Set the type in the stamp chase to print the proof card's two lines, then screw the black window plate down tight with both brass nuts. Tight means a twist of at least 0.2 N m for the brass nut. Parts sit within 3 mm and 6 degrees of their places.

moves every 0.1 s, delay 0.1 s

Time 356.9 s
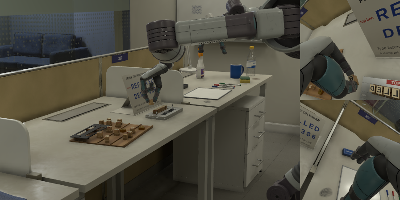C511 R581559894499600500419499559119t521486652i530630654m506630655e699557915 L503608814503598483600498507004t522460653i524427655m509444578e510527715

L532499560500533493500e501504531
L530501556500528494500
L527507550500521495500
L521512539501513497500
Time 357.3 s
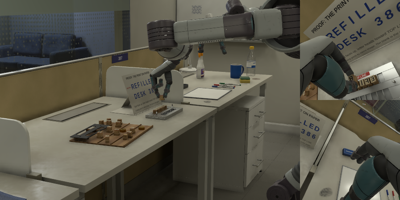C511 R581559894499600500419499559119t521486652i530630654m506630655e699557915 L515609837503598480594490468004t522460653i524427655m509444578e511529729

L515517527501506498500
L507517513501502499500e503508512
L501513505
L499507500
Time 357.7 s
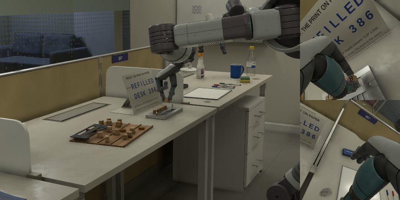C511 R581559894499600500419499559119t521486652i530630654m506630655e699557914 L519615844503598480592489462004t522460653i524427655m509444578e512532736

hold
L500500500
hold
hold
L499501500501500500500
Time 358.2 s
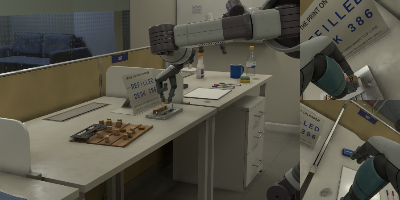C511 R581559894499600500419499559119t521486652i530630654m506630655e699557914 L519616844504598480592489462004t522460653i524427655m509444578e512533736

L497502499502500502500
L497504499502500502500
L499505499
L499506499
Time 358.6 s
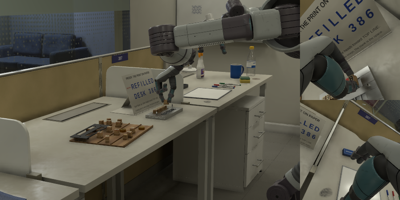C511 R581559894499600500419499559119t521486652i530630654m506630655e699557914 L518617844502598482592491462004t522460653i524427655m509444578e512534734

L500506499
L500506499
L500506499
L500506499
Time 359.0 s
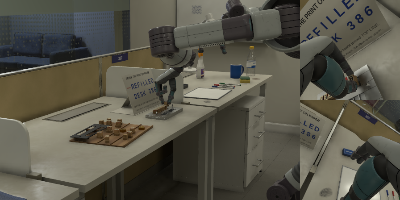C511 R581559894499600500419499559119t521486652i530630654m506630655e699557914 L518620844502598482592491462004t522460653i524427655m509444578e512535734

L500506499
L500504501
L499502503
L499501502503500501500
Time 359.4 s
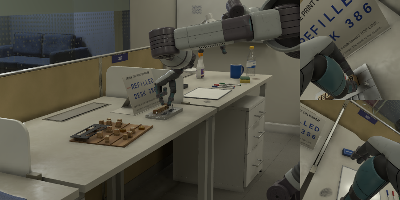C511 R581559894499600500419499559119t521486652i530630654m506630655e699557914 L518621844502598482592491462004t522460653i524427655m509444578e513536735

L500502499508500502500e499503487
L500503495511500502500
L499504494512499500500
L499504496509499499500
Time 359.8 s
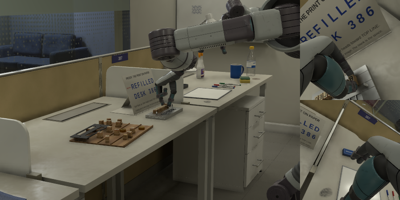C511 R581559894499600500419499559119t521486652i530630654m506630655e700557914 L518622843500600495592498462004t522460653i524428655m509444578e512538728

L499503498506500499500
L499502499
hold
L499501500
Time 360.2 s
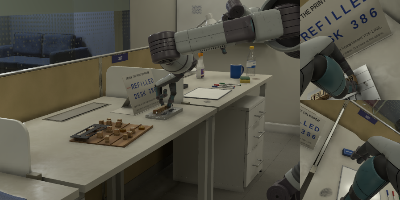C511 R581559894499600500419499559119t521486652i530630654m506630655e699557914 L518623843501600500592499462004t522460653i524428655m509444578e512540724

hold
hold
Lt501493498i501507498
Lt500499500i500500501
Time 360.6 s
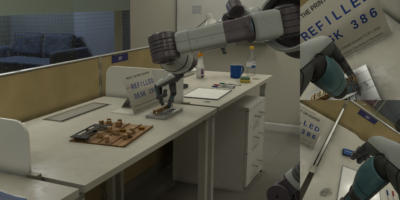C511 R581559894499600500419499559119t521486652i530630654m506630655e699557914 L518623843501600500592499462004t522461653i524428655m509444578e512540724

L500501500t500501500i500499500
hold
Li500499499
Lt501501500i500499500
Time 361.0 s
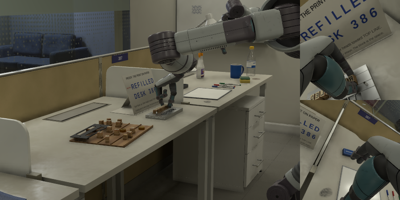C511 R581559894499600500419499559119t521486652i530630654m506630655e699557914 L518623843501600500592499462007t522463653i524426655m509444578e512540724

Lt500504500i499494500m500500501
Lt500507500i499492500m500500502
Lt500505500m500501509
Lt500501500m500501506
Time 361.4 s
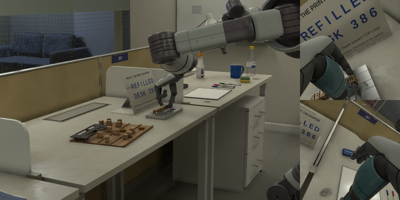C511 R581559894499600500419499559119t521486652i530630654m506630655e699557914 L518623843501600500592499462016t522469653i523419655m509445582e512540724

Lt500498500m500501509
Lt500497500m500500506
Lm500500506
hold
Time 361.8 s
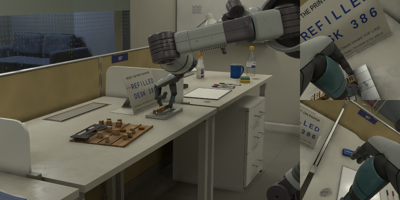C511 R581559894499600500419499559119t521486652i530630654m506630655e699557914 L518623843501600500592499462014t522466653i523418655m509446591e512540724

hold
hold
L500493500
L500486499e498491499
L497478496500502500500e497486494
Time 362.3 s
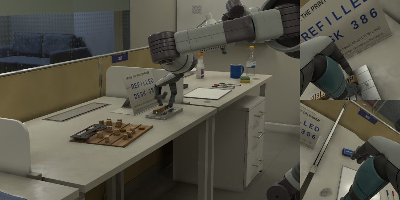C511 R581559894499600500419499559119t521486652i530630654m506630655e699557914 L518621843501600500592499462014t522466653i523418655m509446592e512539724

L493476491500505500500e496483484
L486479483500514500500e496482465
L479487475500524500500e498481449
L475493470500533500500e501481440
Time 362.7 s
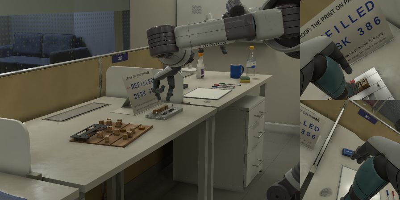C511 R581559894499600500419499559119t521486652i530630654m506630655e699557914 L513613837501600499584499445014t522466653i523418655m509446592e511531712

L475496469500537499500e504482441
L477499472501536499500e505482450
L479500475501533499500e504475464
L481500478501530499500e504476473
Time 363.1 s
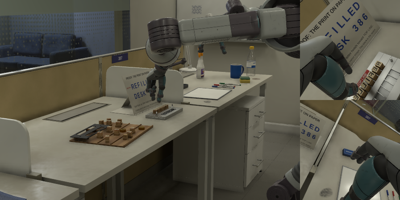C511 R581559894499600500419499559119t521486652i530630654m506630655e699557914 L505612825500600499548499412014t522466653i523418655m509446592e512523692

L482499480501527499500e503479482
L484499482501524499500e503487486
L485500482500523499500
L484499483500523499500
